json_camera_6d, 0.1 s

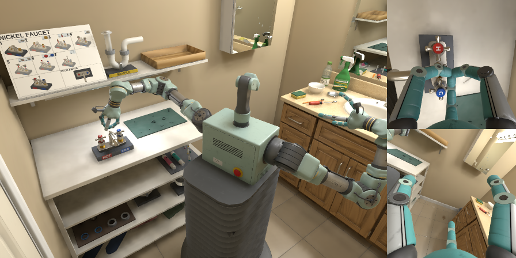R 635 -82 1174, -52 -37 77, 85 -26 45, 142, tips 0 -82 147, 71 41 147, -71 41 147. L -461 -4 1371, -39 78 48, -83 -53 18, 0, tips 0 8 133, 7 -3 134, -7 -4 134. Base. Camera 861, -1 -84 -54
{"right": {"position": [0.635, -0.082, 1.174], "rotation": [-0.027, -0.891, -0.453, 0.855, -0.255, 0.452], "gripper": 0.142, "thumb": [0.000, -0.082, 0.147], "index": [0.071, 0.041, 0.147], "middle": [-0.071, 0.041, 0.147]}, "left": {"position": [-0.461, -0.004, 1.371], "rotation": [-0.394, 0.328, -0.858, -0.830, -0.529, 0.179], "gripper": 0.000, "thumb": [0.000, 0.008, 0.133], "index": [0.007, -0.003, 0.134], "middle": [-0.007, -0.004, 0.134]}, "base": [0.000, 0.000, 0.000]}

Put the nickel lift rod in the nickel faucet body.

{"right": {"position": [0.635, -0.082, 1.174], "rotation": [-0.027, -0.891, -0.454, 0.855, -0.256, 0.452], "gripper": 0.142, "thumb": [0.000, -0.082, 0.147], "index": [0.071, 0.041, 0.147], "middle": [-0.071, 0.041, 0.147]}, "left": {"position": [-0.460, -0.004, 1.370], "rotation": [-0.394, 0.329, -0.858, -0.830, -0.529, 0.178], "gripper": 0.000, "thumb": [0.000, 0.006, 0.131], "index": [0.001, -0.001, 0.130], "middle": [-0.002, -0.001, 0.131]}, "base": [0.000, 0.000, 0.000]}
